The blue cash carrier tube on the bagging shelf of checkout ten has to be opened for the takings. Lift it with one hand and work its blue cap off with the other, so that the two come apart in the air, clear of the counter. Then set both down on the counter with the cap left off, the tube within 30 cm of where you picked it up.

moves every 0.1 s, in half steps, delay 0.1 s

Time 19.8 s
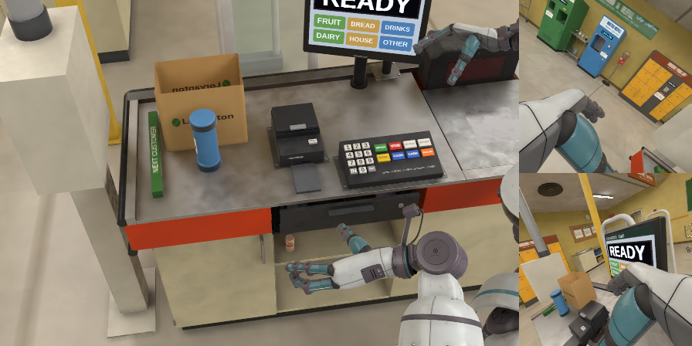C546 R612746589428562471450482585119t521486652i530630654m506630655e764777591 L521748435445544571576490565119t521513652i530370654m506370654e565776314

hold
L491504513500502500500
L473510535501504501500
L458518556501508501500
L447524571501510501500
L439528580500512503500
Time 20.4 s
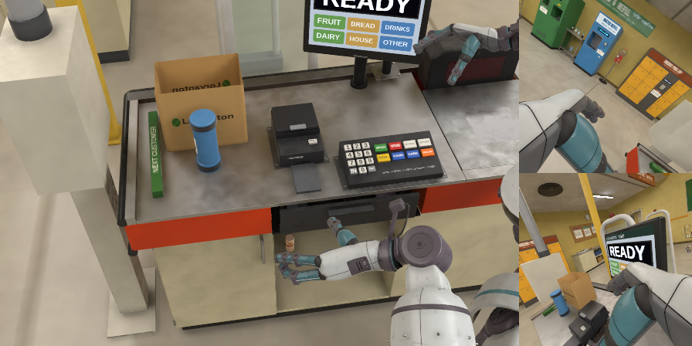C546 R612746589428563471450482585119t521486652i530630654m506630655e764777591 L511753448449543574580491560119t521514652i530370654m506370654e567765316

L438530584502512504500
L438532584504512504500
L438534584504512504500
L438538584503512503500
L439538585503512503500
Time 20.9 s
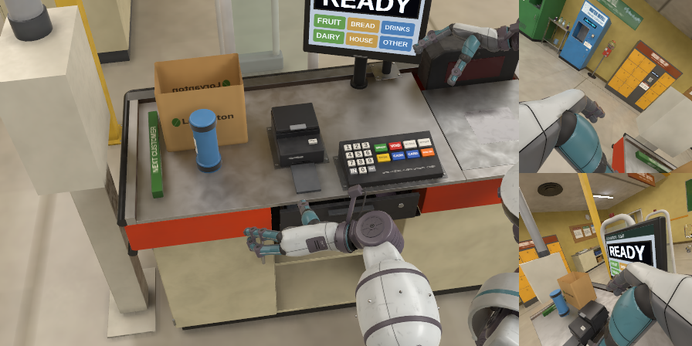C546 R612746589428563471450482585119t521486652i530630654m506630655e764776591 L495762471456542580586493551119t521514652i530370654m506370654e562747329

L442538585503512503500
L442540585503512503500
L442542585503512503500
L443544586503512503500
L445542585504512504500
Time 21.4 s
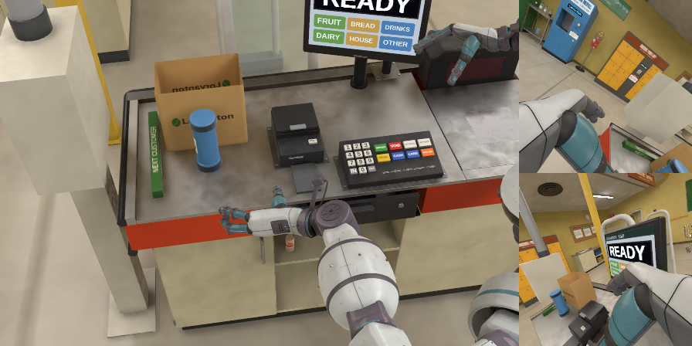C546 R612746589428563471450482585119t521486652i530630654m506630655e764776591 L481771493464540584591494542119t521514652i530370654m506370654e550736349

L446544586504512504500
L446546586503512503500
L446546586502514504500
L446546586502514504500
L448546585503512503500
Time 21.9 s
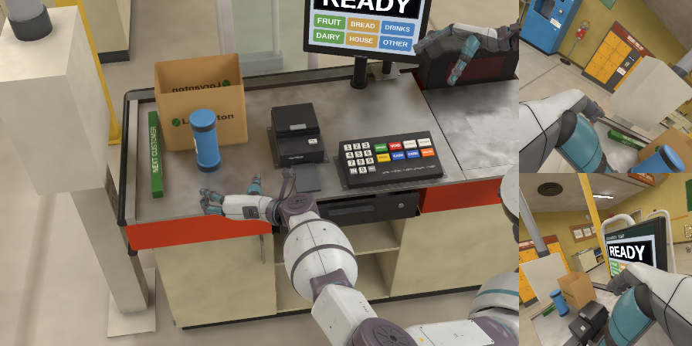C546 R612746589428563471451482585119t521486652i530630654m506630655e764776591 L467783516474538589595496530119t521514652i530370654m506370654e537736371

L449546586504512504500
L451548587504512504500
L451550587503512503500
L452548589502514504500
L453546587503514506500e454568569
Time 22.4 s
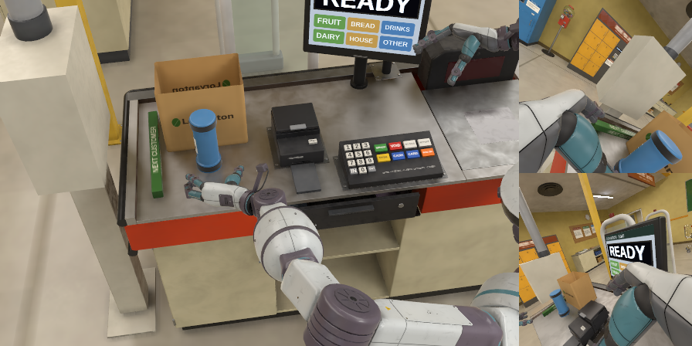C546 R612746589428563471450482585119t521486652i530630654m506630655e764776591 L455796540484536592598498518119t521514652i530370654m506370654e525745393

L457544583504512504500e449596556
L461540570503510503500e454602542
L467532554503508503500e465590533
L480518534503506503500e477564522
L492508515
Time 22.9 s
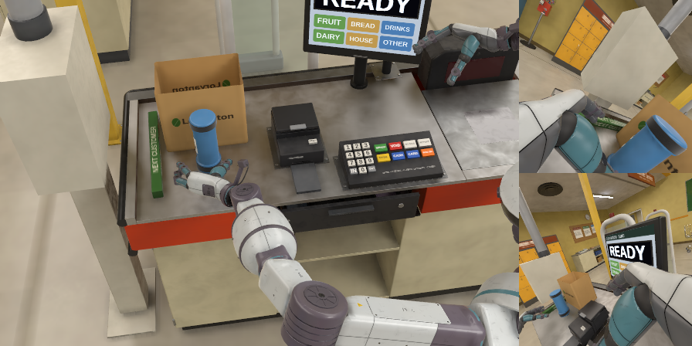C546 R612747589428563471450482585119t521486652i530630654m506630655e764777591 L446806557492535593600500509119t521514652i530370654m506370654e516765405

hold
L500498497
hold
hold
L501498523t500498501i500502501m500502500e497510516
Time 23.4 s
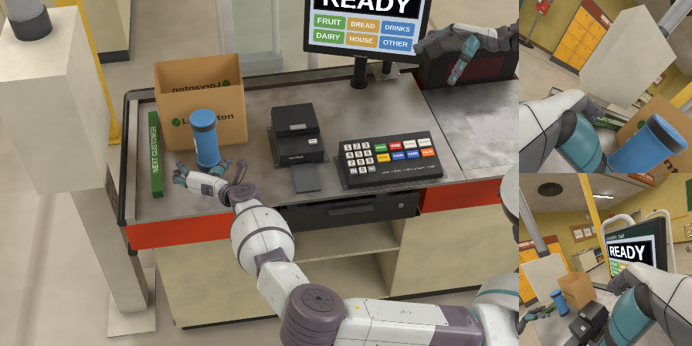C546 R612746589428562471450482585119t521486652i530630654m506630655e764777591 L446806558492534594600500509119t521514652i530370654m506370654e515767404

L502498545t500495501i500505501m500506500e491526537
L505502563t500492501i500508501m500509500e490534550
R499502501 L504506571t500493501i500509500m500510500e493530558
L501512571t500494500i500504500m500505500e495524568
L499516569t500495500i500504500m500505500e498528568
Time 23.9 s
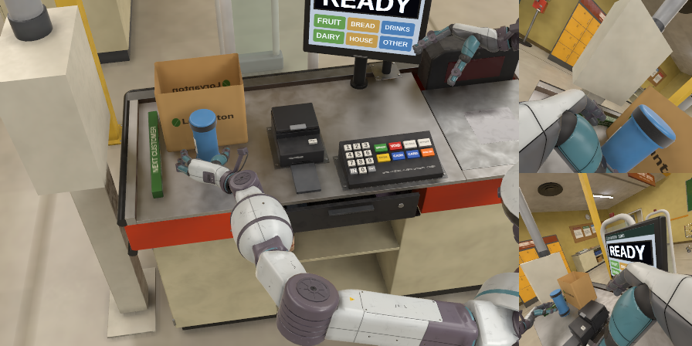C546 R612747589428563471450482585119t521486652i530630654m506630655e764777591 L447806573492535593600500508103t522504653i530381655m506381654e514773418

L497518562t500496500i500504500m500504500e499532561
L496516555i500502500m500502500e497548551
L498516538t500488501i500507501m500504500e493566532
L500510530t500499500i500501500m500501500e492586515
L498506517t500492500i500505500m500503500e492604509
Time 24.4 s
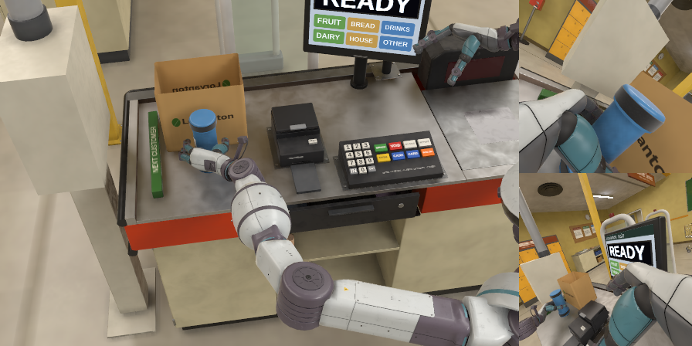C546 R612746589428562471450482585119t521486652i530630654m506630655e764777591 L446811587492535593600499508089t522496654i530387655m506386654e513787430

L497504506t500505499i500497499m500499500e495578506
hold
hold
L503500500501500501500i500499500
L500502500t500501500
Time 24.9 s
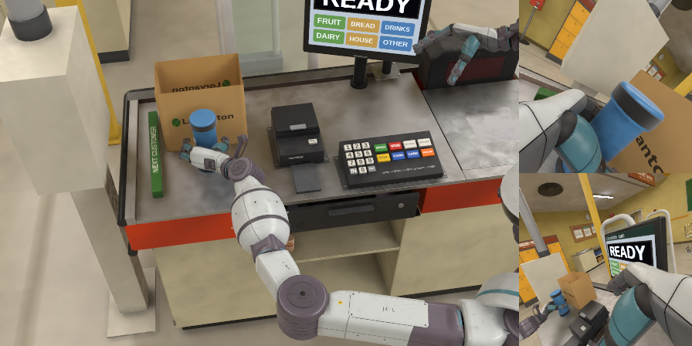C546 R612746589428562471450482585119t521486652i530630654m506630655e764777591 L446811587492535593600500509094t522499653i530385654m506385654e512797430

hold
hold
hold
Lt500495500i500504500m500504500
Lt500494500i500505500m500505500
Lt500494500i500505500m500505500
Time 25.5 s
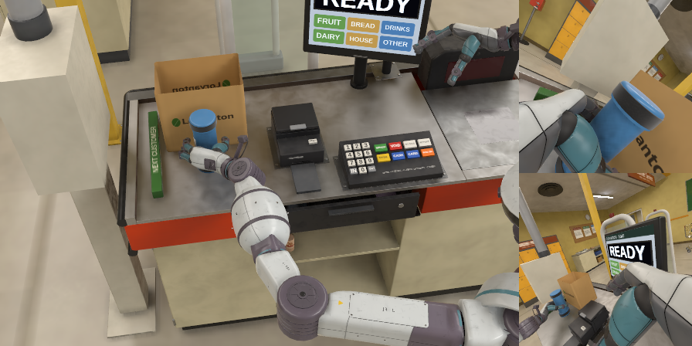C546 R612746589428562471450482585119t521486652i530630654m506630655e764777591 L446811587492534594600500509086t522495653i530389654m506389654e512797430

Lt500494500i500505500m500505500
Lt500495500i500505500m500505500
Lt500495500i500505500m500505500
Lt500495500i500505500m500505500
Lt500495500i500505500m500505500
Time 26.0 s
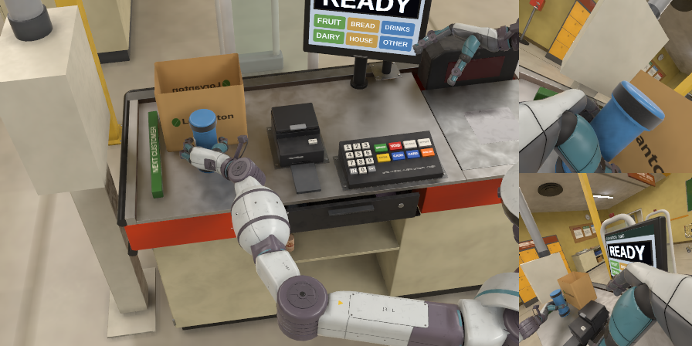C546 R612746589428562471450482585119t521486652i530630654m506630655e764777591 L446811587492534594600500509071t522488653i530396654m506396654e512797430

Lt500495500i500505500m500505500
Lt500496500i500505500m500505500
Lt500496500i500505500m500505500
Lt499496500i500505500m500505500
Lt500501500i500505500m500505500
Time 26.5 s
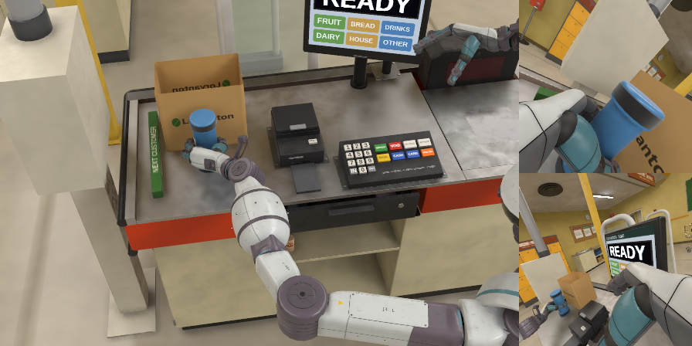C546 R612746589428562471450482585119t521486652i530630654m506630655e764777591 L446811587492534594600500509060t522483653i530403655m506403655e512797430

Li500505500m499500500
Li500505500m500499500
Lt500499500i501500500m500501500
Lt500488499i500506499m500505499
Lt501477497i500513497m500509498
Lt502469495i499519496m500511497
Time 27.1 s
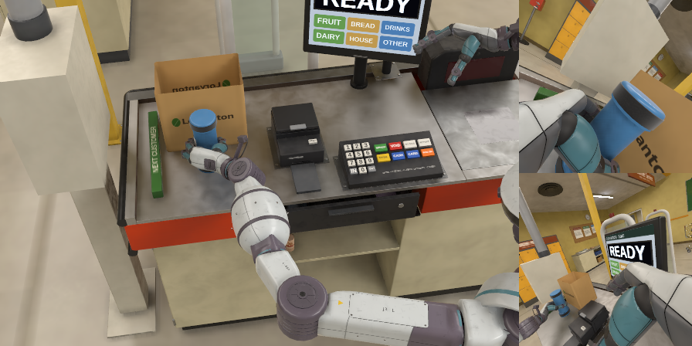C546 R612746589428562471450482585119t521486652i530630654m506630655e764777591 L446811587492534594600500509054t522481653i530408654m506404654e512797430

Lt502472495
Lt502471494i500519496m500513497
Li500519496
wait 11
L500500500
hold
hold
hold
hold
hold
hold
hold
hold
R484498497500500497500 L500484500e500500500
R467496492500502494500 L503466500e500490500
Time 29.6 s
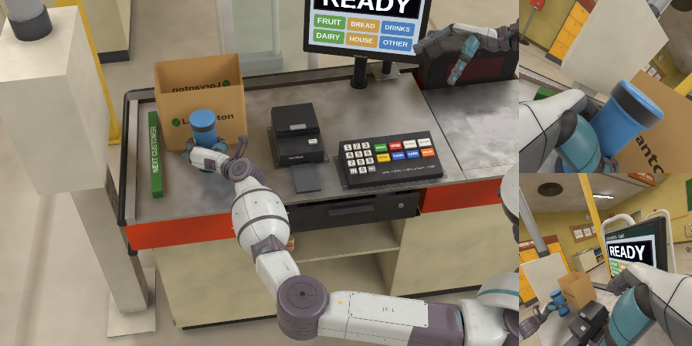C546 R611746589428563471450483585119t521486652i530630654m506630655e764774591 L446810587492535593600500509052t522480653i530409654m505404654e512797430

R453494487501504493500 L511446497e500474497
R448492486502504491500 L525436490500502500500t501477495i499512497m501514497e499466486
R441492485501504490500 L550436483t503478496m501511498e498468469
R434492484499504489500 L572450477500504500500i500512498e496474456
R430492482499504489500 L585460472500506500500e496478453
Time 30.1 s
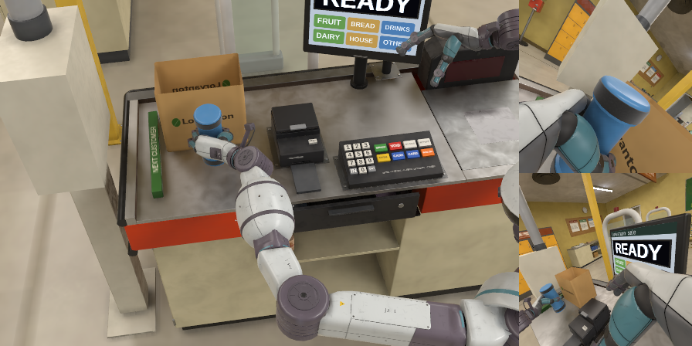C546 R596745585433570473451487586119t521486652i530630654m506630655e756746585 L456796584493534594600500508036t520472651i529418652m506412654e512790424

R430492482502504489500 L589468470499506499500e498484452
R431492484502504489500 L593468471499506499500e499484456
R431492484501506490500 L595470473499506501500e499486462
R430492482501506490500 L597472477499506501500e501482469
R428492484502504489500 L598478481499508499500e502484477
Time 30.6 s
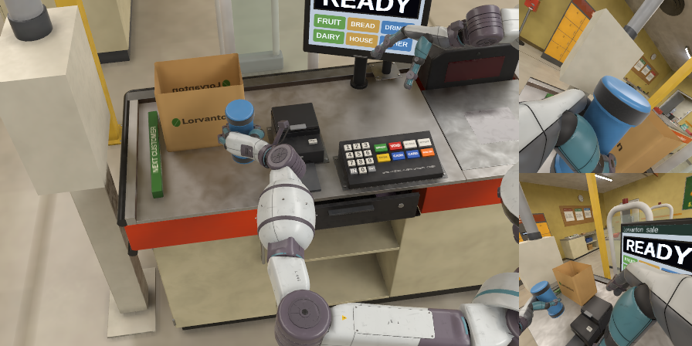C546 R575743580442578476454492588119t521486652i530630654m506630655e737722577 L483787576497534594600500503036t520472651i530418653m506412654e511787413

R428492484502504489500 L597478485e502482483
R430494485499504489500 L598484487499506499500e501488490
R430492485501504490500e413468494 L602484492499508499500e501488499
R430492485502506489500e410488513 L602486495497508500500t505477495e502486504
R433494485501506490500e409500520 L602488501499506501500e502484513
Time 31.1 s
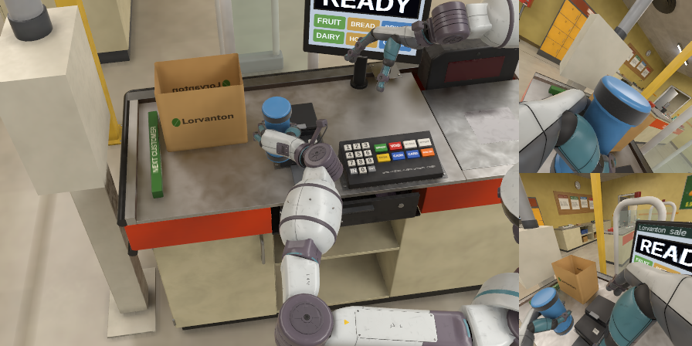C546 R558742576449584479456496590119t521486652i530630654m506630655e713710574 L507783573501534594600500499036t521472651i530418653m506412654e512784411

R436494485501504490500e412506520 L601492502500506500500e502486521
R441494487501502490500e419508515 L596490504499506499500e503486524
R447494487501502493500e427508512 L588490501499506499500
R458494489500502494500e440512513 L574494502
R467496492501502496500e451514512 L555494501500504500500
